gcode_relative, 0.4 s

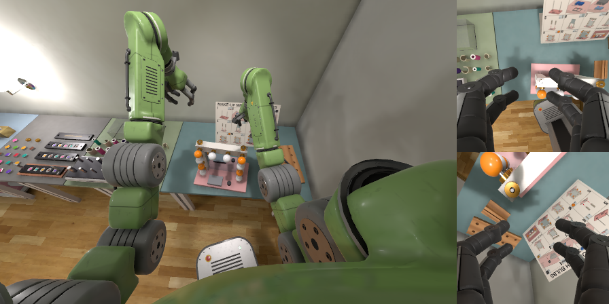R 551 -242 1167, 18 -9 -98, 91 40 13, 60, tips 18 -38 146, 18 38 147, -18 38 147, -18 -38 146. L 651 11 1300, 31 -15 -94, -43 -90 0, 40, tips 19 28 146, 18 -27 146, -18 -28 146, -18 28 146. Base. Camera 104 -20 1672, 55 -16 -82, -27 -96 0

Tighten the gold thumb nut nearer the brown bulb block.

M2
